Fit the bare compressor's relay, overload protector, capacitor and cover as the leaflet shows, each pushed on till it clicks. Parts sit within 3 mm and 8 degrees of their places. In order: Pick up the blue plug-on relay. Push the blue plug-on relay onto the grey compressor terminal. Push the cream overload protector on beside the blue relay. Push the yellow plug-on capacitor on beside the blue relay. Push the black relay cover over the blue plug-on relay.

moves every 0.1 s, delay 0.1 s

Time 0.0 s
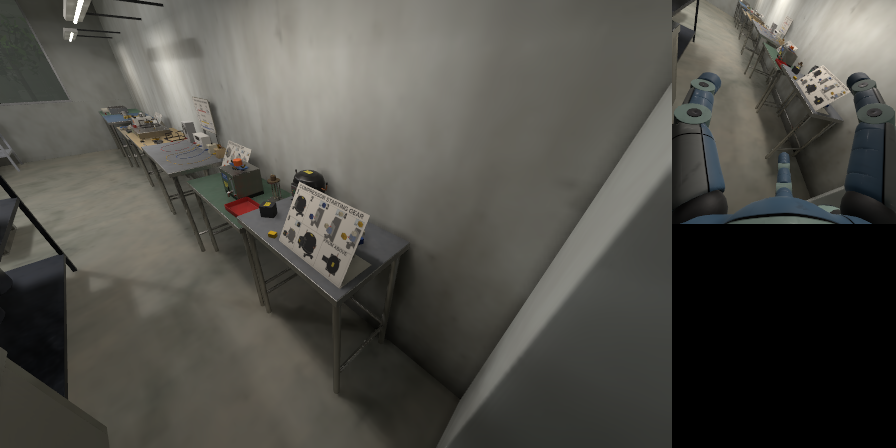C533 R449609220466507594594496535142t500418647i571541647m429541647e499532199

hold
B501501500
B502503500
B505505499
B507508499
B510511498
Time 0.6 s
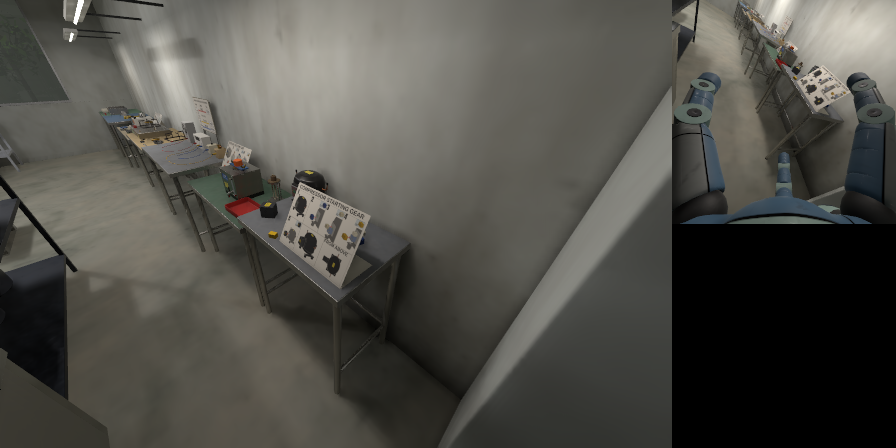C533 R449609220466507594594496535142t500418647i571541647m429541647e498532200

B512514498
B514517498
B516519498
B518521497
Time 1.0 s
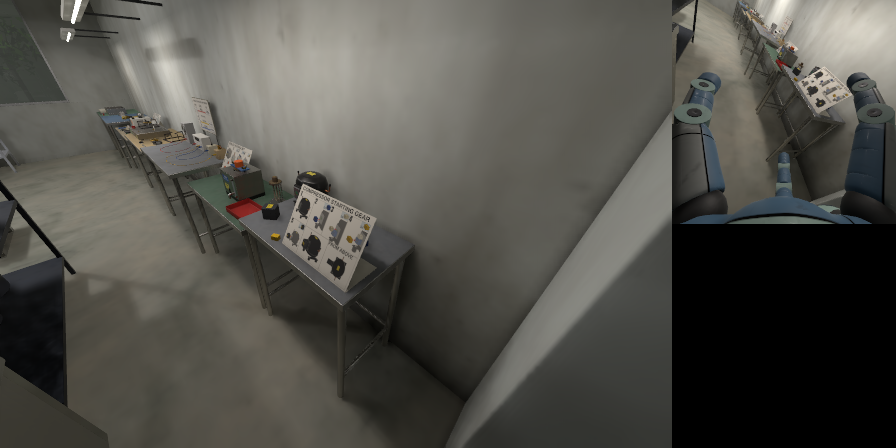C533 R449609220466507594594496535142t500418647i571541647m429541647e498532200

B521523497
B522525497
B524528496
B525530496
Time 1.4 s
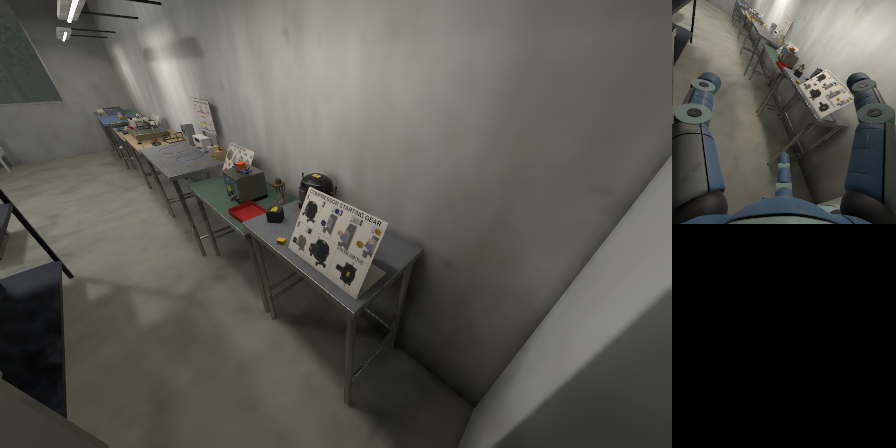C533 R449609220466507594594496535142t500418647i571541647m429541647e497532200

B527531496
B529533496
B530534496
B531536495
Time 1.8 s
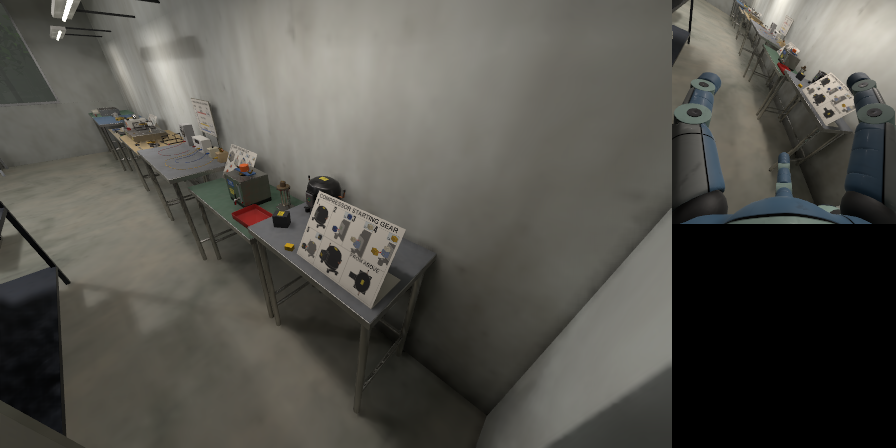C533 R449609220466507594594496535142t500418647i571541647m429541647e497532201

B532537495
B533538495
B534538495
B534539495
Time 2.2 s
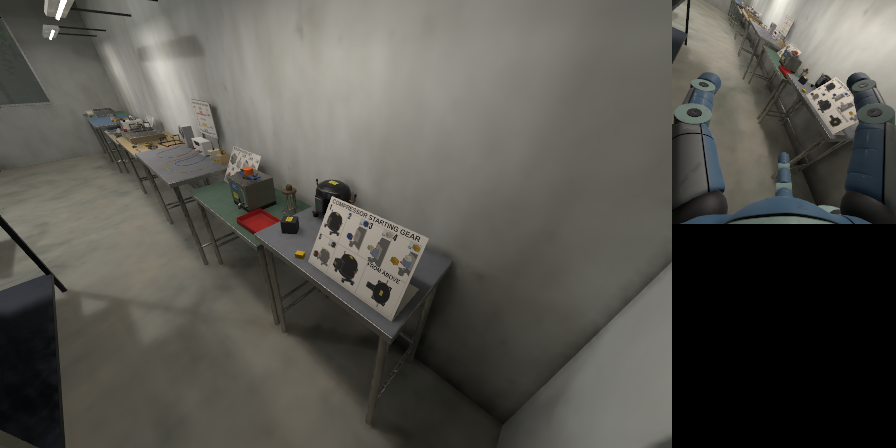C533 R449609220466507594594496535142t500418647i571541647m429541647e497532201

B534539495
B534540495
B534539495
B534539495
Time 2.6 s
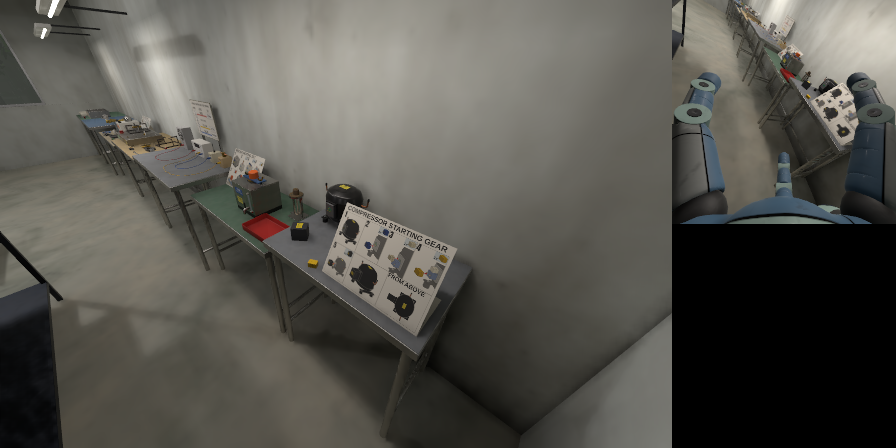C533 R449609220466507594594496535142t500418647i571541647m429541647e497532201

B534539495
B534539495
B533537495
B532536495
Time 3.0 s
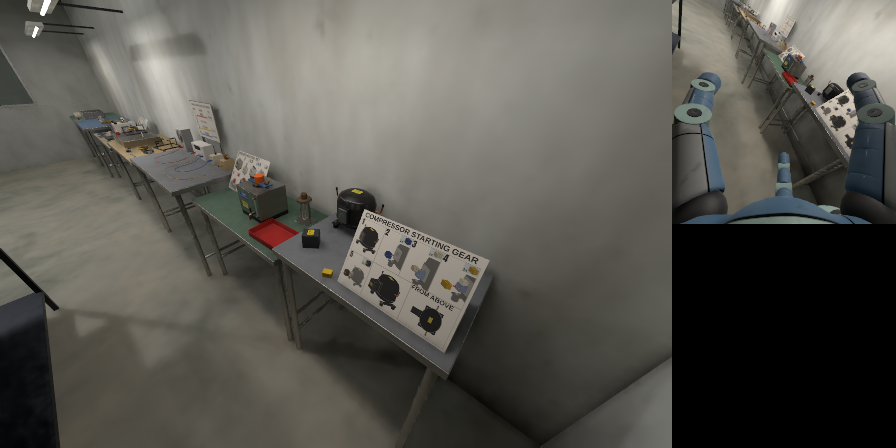C533 R449609220466507594594496535142t500418647i571541647m429541647e497532201

B530535495
B529534495
B528533496
B527531496
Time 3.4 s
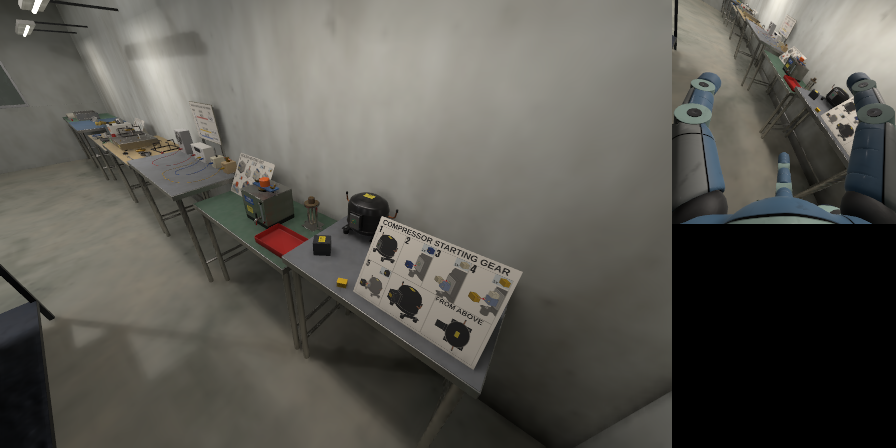C533 R449609220466507594594496535142t500418647i571541647m429541647e497532200

B526529496
B524527496
B522525497
B520523497
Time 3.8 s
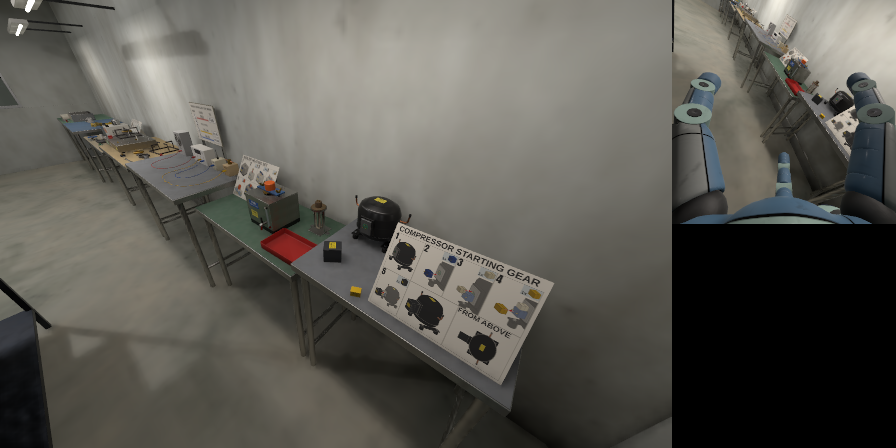C534 R449609220466507594594496535142t500418647i571541647m429541647e498532200

B518521497
B516519498
B514516498
B511513498
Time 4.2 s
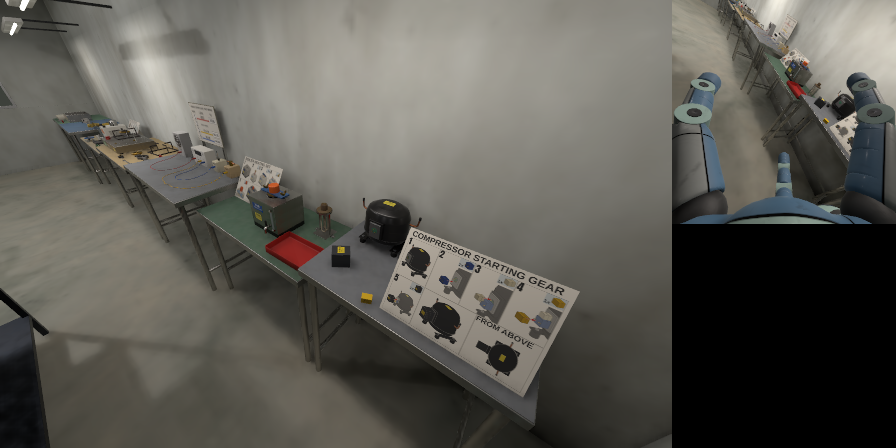C533 R449609220466507594594496535142t500418647i571541647m429541647e498532199

B509510499
B506508499
B504505499
hold
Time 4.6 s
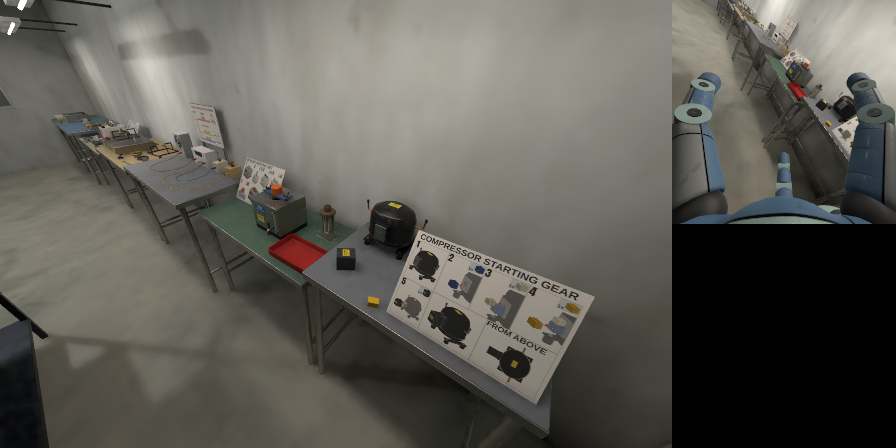C534 R449609220466507594594496535142t500418647i571541647m429541647e499532199

B506502500
B515504499
B528507497
B540509495
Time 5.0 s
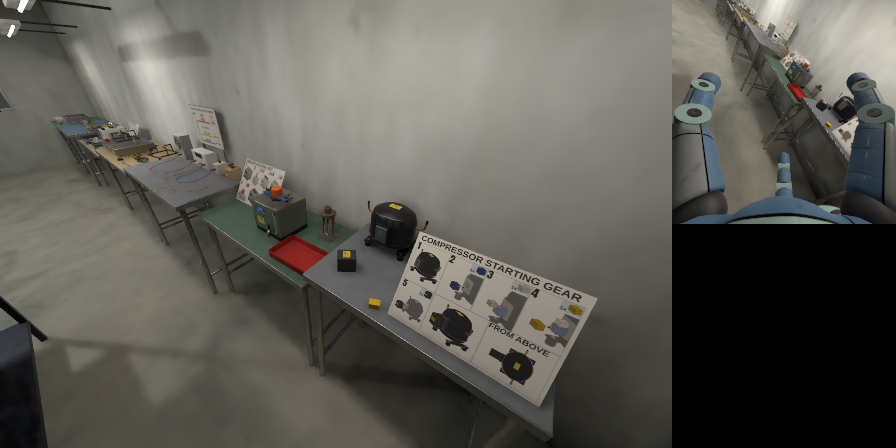C533 R449609220466507594594496535142t500418647i571541647m429541647e498532202

B550512495
B557514495
B560515494
B561514494
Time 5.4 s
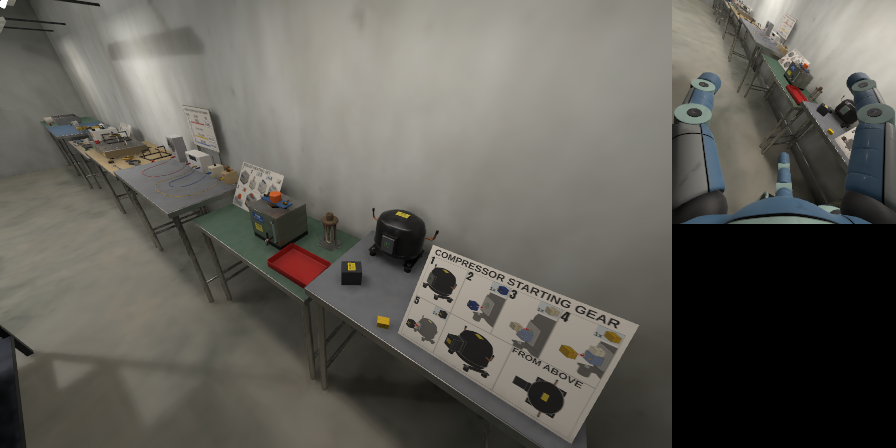C533 R449609220466507594594496535142t500418647i571541647m429541647e498532203

B559514494
B553513494
B545511495
B535508497
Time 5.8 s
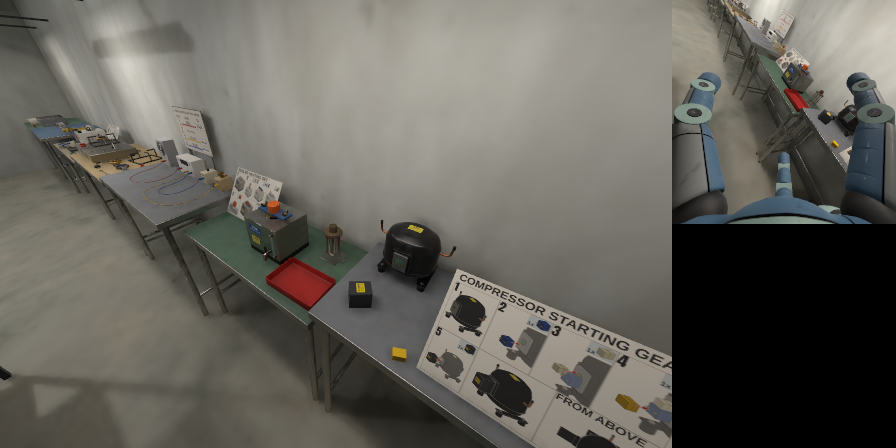C534 R449609220466507594594496535142t500418647i571541647m429541647e498532200

B525506498
B512503499
hold
hold
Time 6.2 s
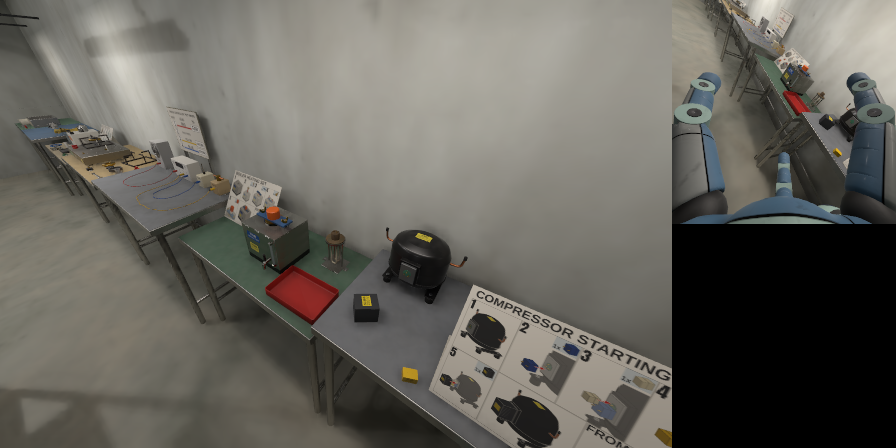C534 R449609219466508594594496535142t500418647i571541647m429541647e499532198

hold
hold
hold
hold
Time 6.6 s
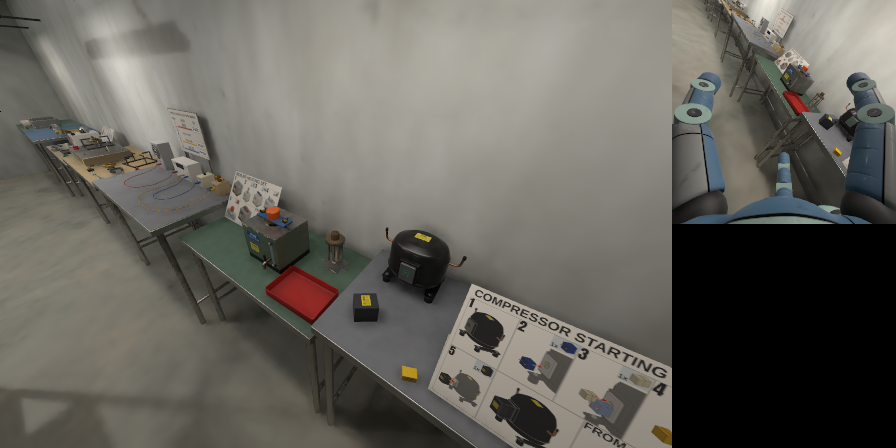C533 R449609220466507594594496535142t500418647i571541647m429541647e499532199

hold
Rt500502499i497499499m503499499
Rt500512503i487492504m513492504
Rt500531508i479488506m521488506
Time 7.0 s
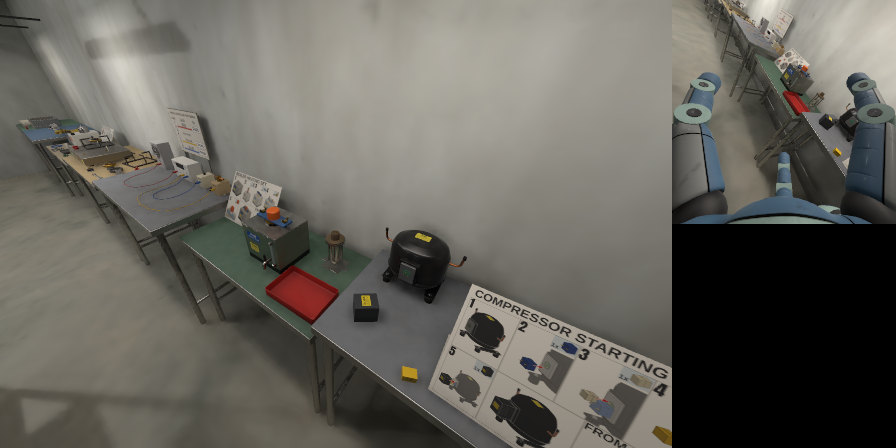C533 R449609220466507594594496535142t500420647i568540647m432540647e499532199

Rt500531506i479488504m521488504
Rt500531503i483490502m517490502
Rt500531499i489494500m511494500
Rt500531496i491495499m509495499
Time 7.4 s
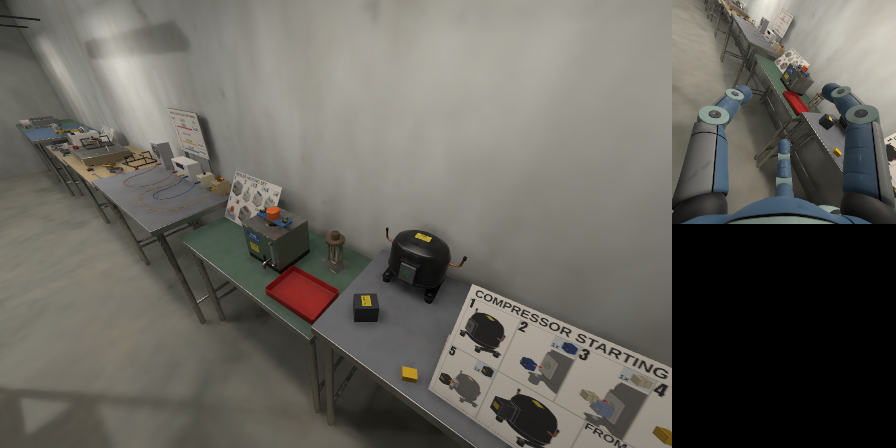C533 R449609220466507594594496535082t500458654i545526652m455526652e499532199

Rt500523494i493496498m507496498
Rt500514494i494496497m506496497
Ri494497497m506497497
Ri494497497m506497497
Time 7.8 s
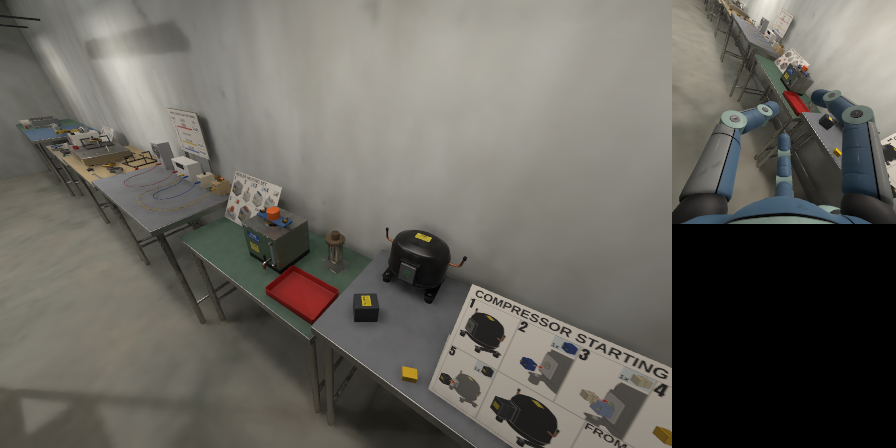C533 R449609220466507594594496535048t500487647i536521649m464521649e499532199

hold
R501501498
R508504488499498501500
R517507476498497502500
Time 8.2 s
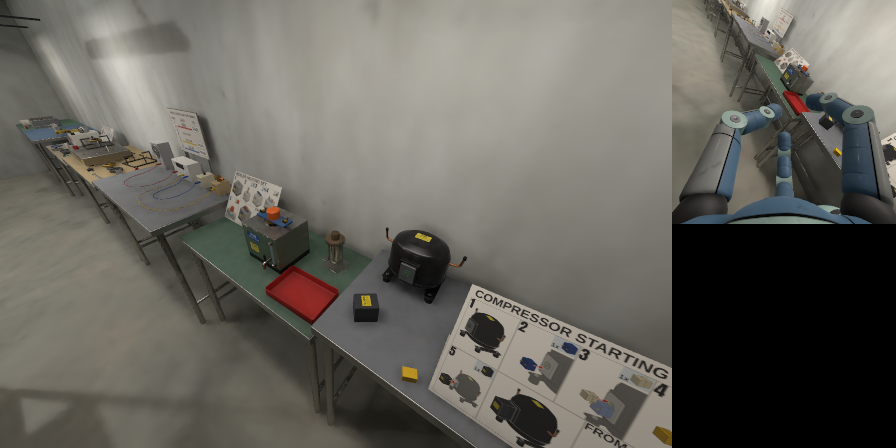C533 R450610219466507594594497535040t500488646i531518647m469518647e500532197

R525508468497496502500
R531509465495496503500
R537507465492497504500
R542504468490498505500
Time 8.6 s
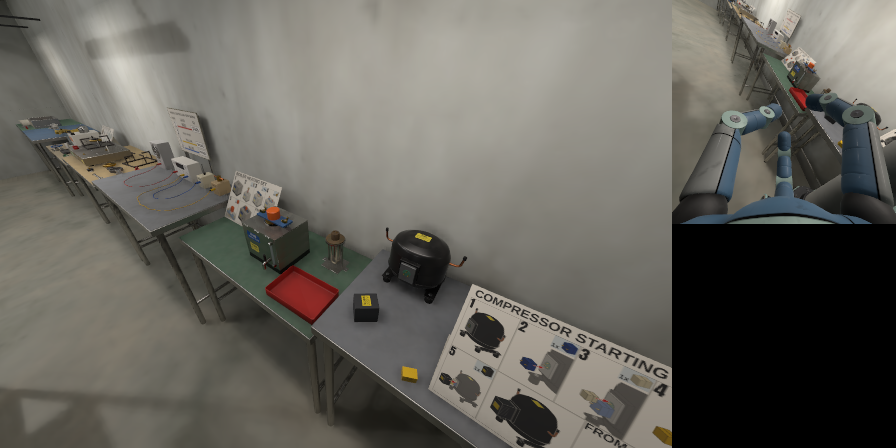C533 R461613204459511591591503541040t500488646i531518647m469518647e509532188

R546500473485500507500
R549495477481503507500
R549490484476505507500
R548487490472508506500
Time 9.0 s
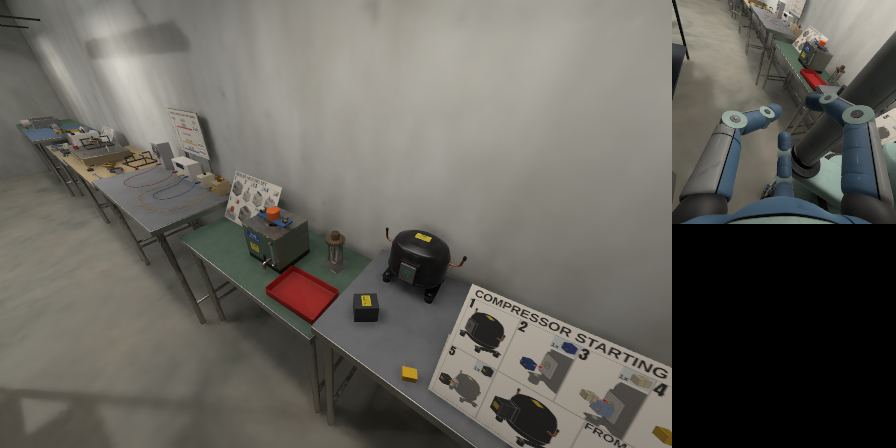C533 R481613193457528586590522538040t500489646i531518647m469518647e525525191

R543484496471510505500
R538482499470511504500
R532481502470512502500
R528480505471513501500
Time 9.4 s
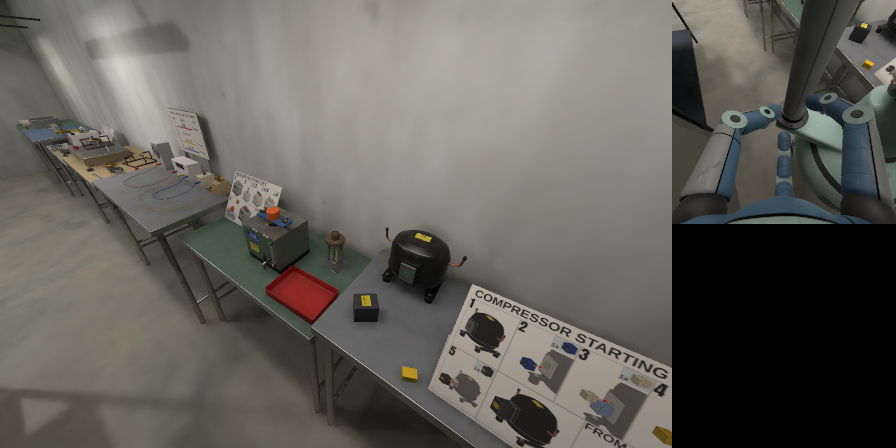C533 R499607190464560571591540512040t500489646i531518647m469518647e537514215

R525480507471514501500
R524479508471515500500
R522479510471515499500
R519479512472516499500
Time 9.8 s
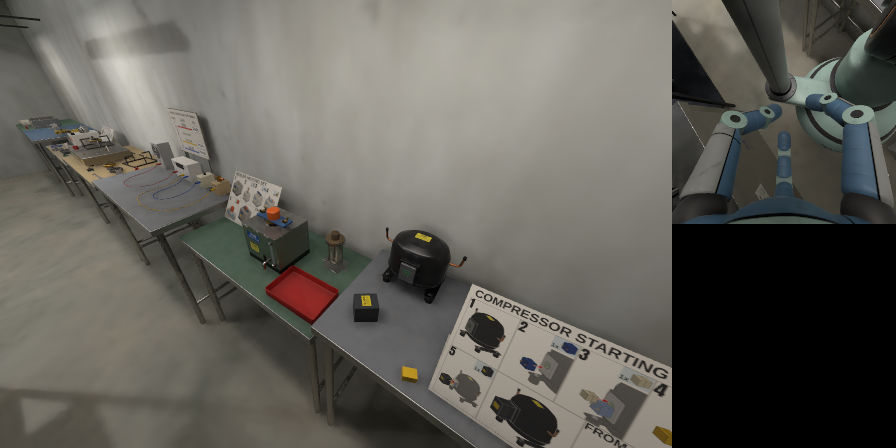C533 R511599192475585545589539476040t500489646i531518647m469518647e544513247

R518479514473517499500
R518479516473518498500
R518479520474519497500
R518480523476522496500
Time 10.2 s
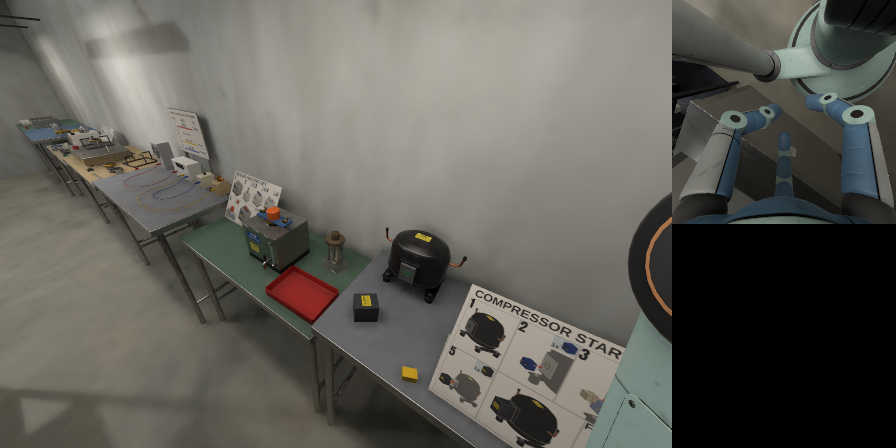C533 R519590198483598512578520441040t500489646i531518647m469518647e553524278

R519482530478527495500
R518485537481531494500
R514490542488536493500
R509497544496541492500
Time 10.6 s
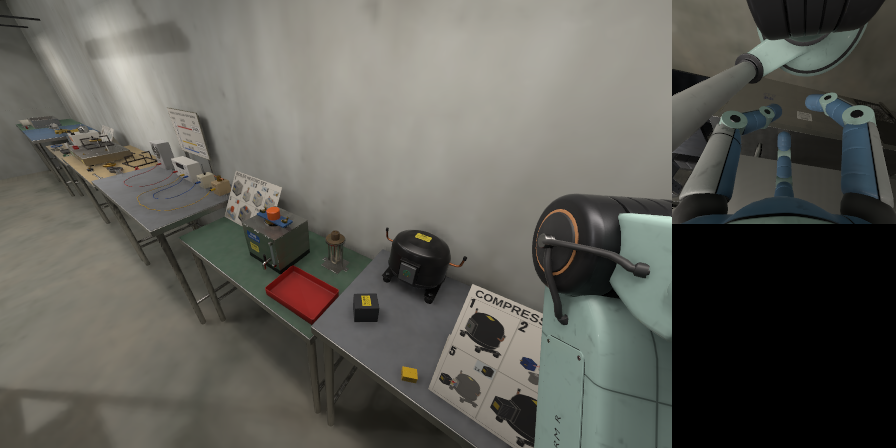C533 R527582211489598485546492412040t500489646i531518647m469518647e568544300

R501502539502543493500
R494505534505543495500
R487508529504543497500
R482510526503544500500
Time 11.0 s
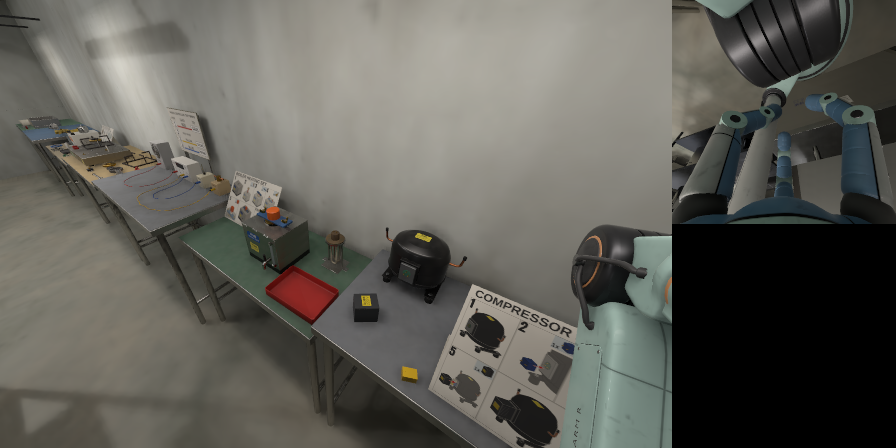C533 R528584228490599491484490402040t500489646i531518647m469518647e592550292

R478512527503544503500
R475513532504542506500
R477513538506539507500
R481513546508538506500
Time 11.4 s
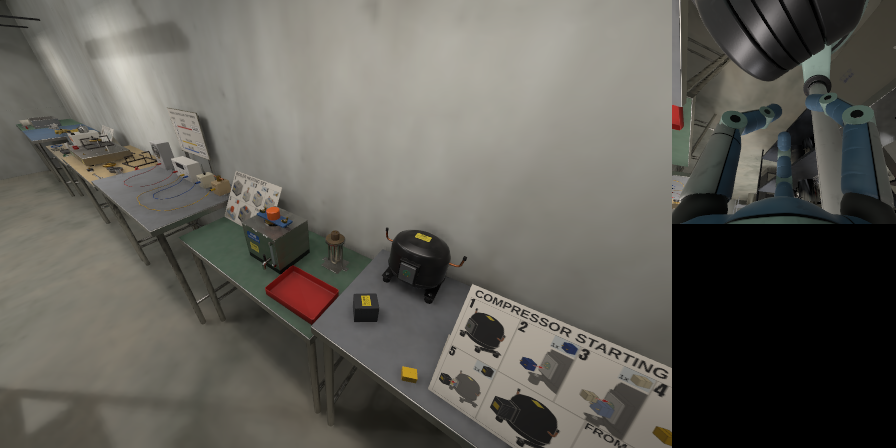C533 R518589241483598503429490430040t500489646i531518647m469518647e611545262

R489511551511535503500
R499509553513531499500
R509507553513527495500
R517504552513524492500
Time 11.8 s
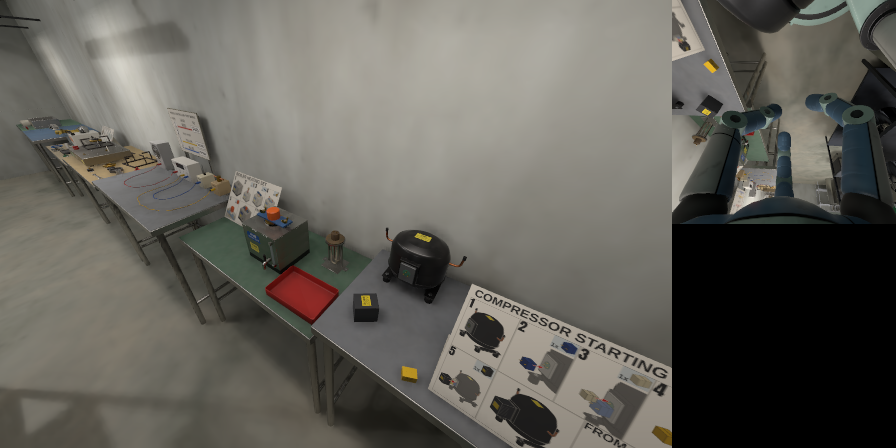C533 R516593263488596526404496472040t500489646i531518647m469518647e608536229

R523501551513523489500
R527498548511522487500
R530495546509521486500
R532492545508521486500
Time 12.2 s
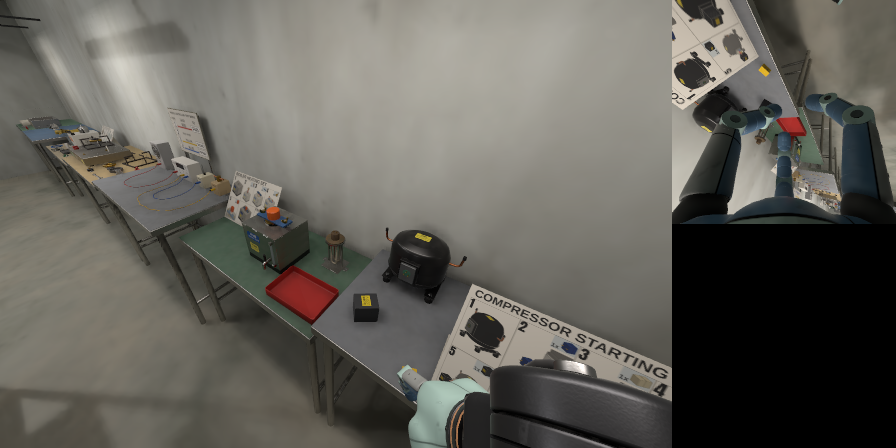C533 R528593284515591539401513507040t500489646i531518647m469518647e589526213

R533489543507522486500
R533487543506522487500
R533486544506523489500
R533486544506523490500
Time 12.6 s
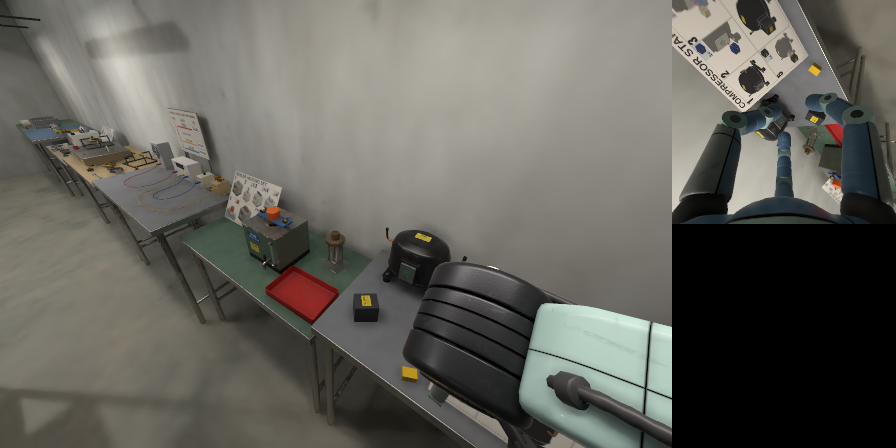C533 R543587302543582536413528540040t500489646i531518647m469518647e566517214

R533487543507523492500
R534488544507523494500
R536491543507522495500
R538493542508522496500
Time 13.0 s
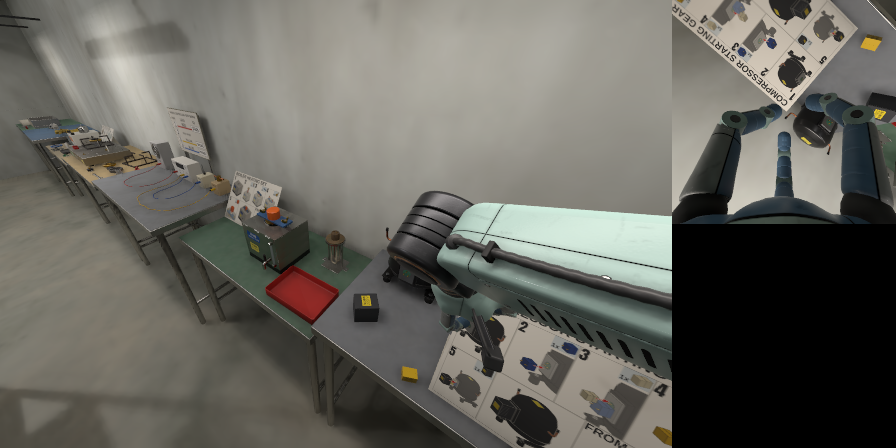C533 R559582320561575524435530570040t500489646i531518647m469518647e550513229

R541496540509522497500
R543500537509522498500
R544503534509521499500
R546506532509520499500
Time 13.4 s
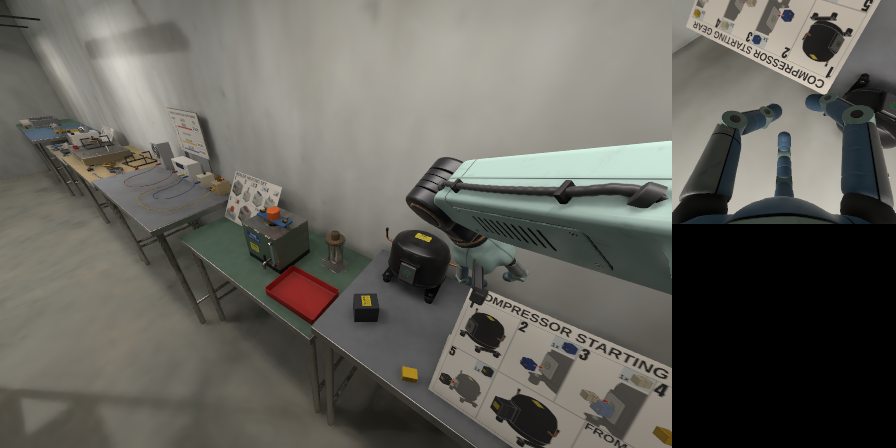C533 R577580335569572511464521591040t500489646i531518647m469518647e544513247

R548510529509520499500
R550513525510519500500
R551517521510519501500
R550521517510519502500
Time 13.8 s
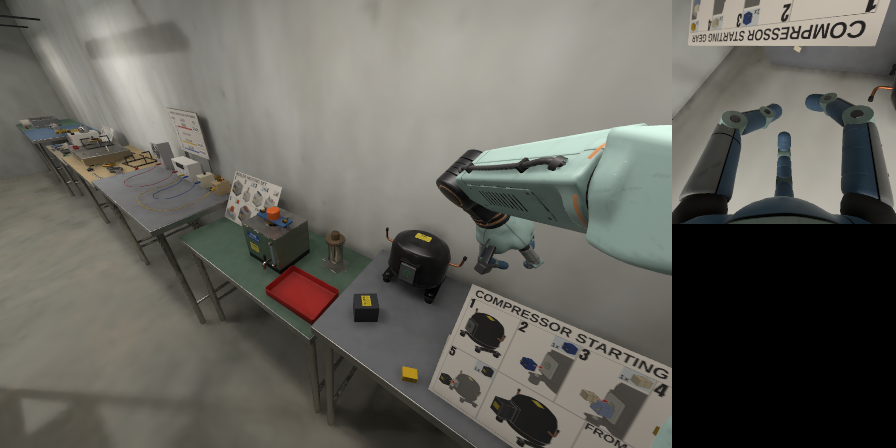C533 R599584346569572500493507600040t500489646i531518647m469518647e546517264

R548526514511518503500
R548530510511517503500
R546535506510516504500
R542539502510516506500
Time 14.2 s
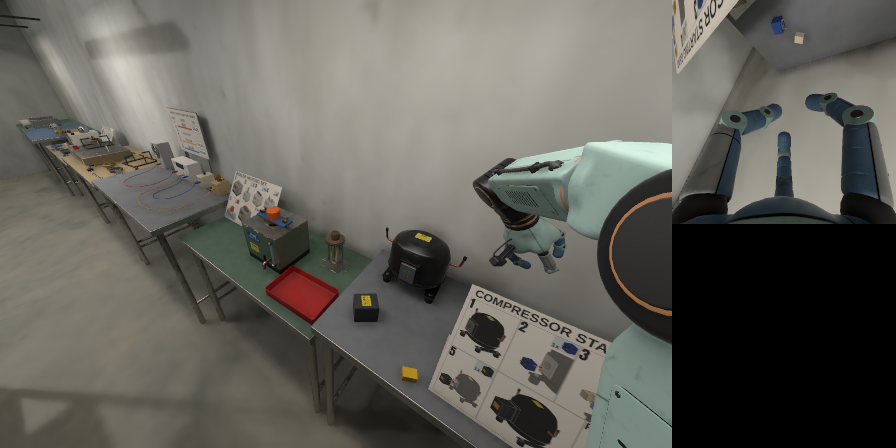C533 R619595350564576493521491597040t500489646i531518647m469518647e554523277

R538542498509514506500
R535545496509513506500
R530547493508511507500
R527548489506509507500
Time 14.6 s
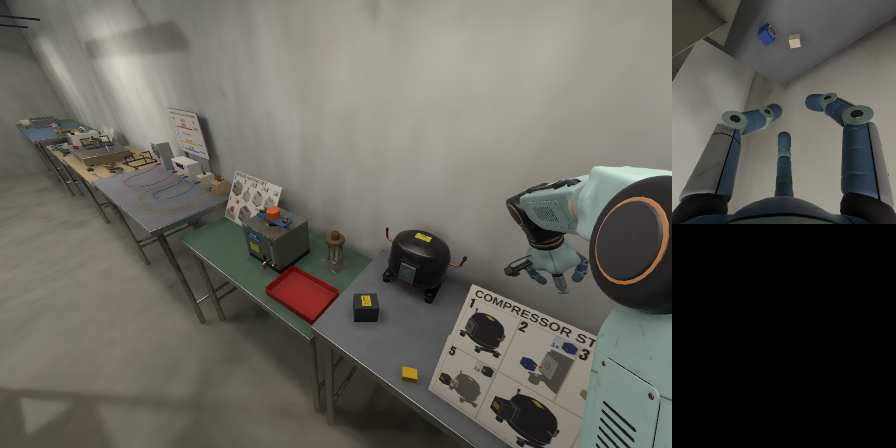C533 R635613349555583491542481589040t500489646i531518647m469518647e564529284

R524548486505508507500
R520545485504507506500
R515537486502505505500
R510527489501503503500
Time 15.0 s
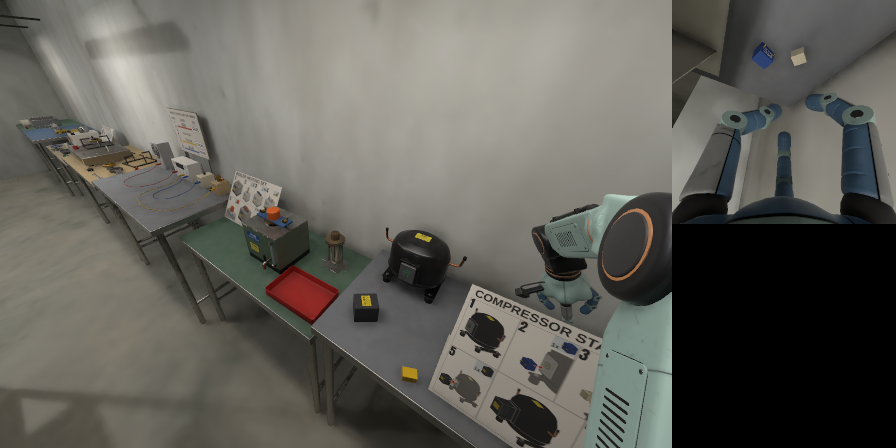C533 R645634343546589491554480582040t500489646i531518647m469518647e573535288

R504514494
hold
hold
R500500500
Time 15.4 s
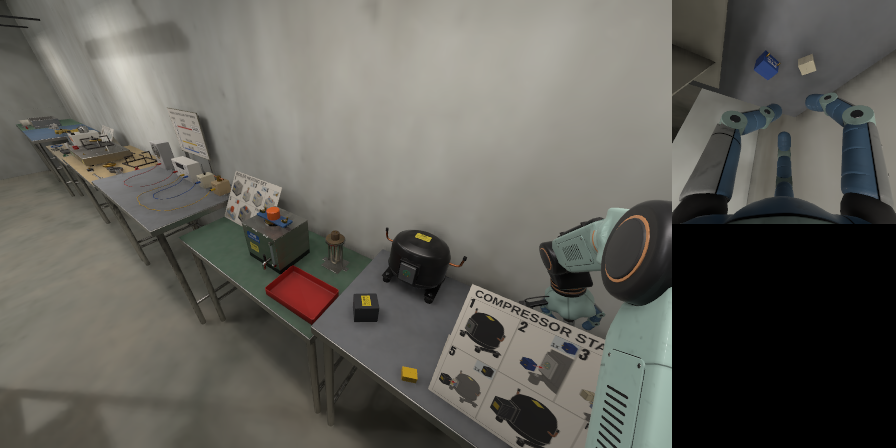C533 R646639341544589491556481581040t500489646i531518647m469518647e574536289

R500502500501501501500
R500507499503509500500
R499513499505519499500
R498515499508529498500
